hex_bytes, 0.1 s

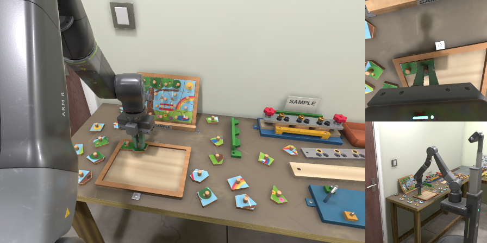R -142 496 526, 0 100 0, 97 0 -25, 11. Base. Camera 1331, 1 60 80, 100 -2 0

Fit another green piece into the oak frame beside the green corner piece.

8127FB817800800800FFF800800800
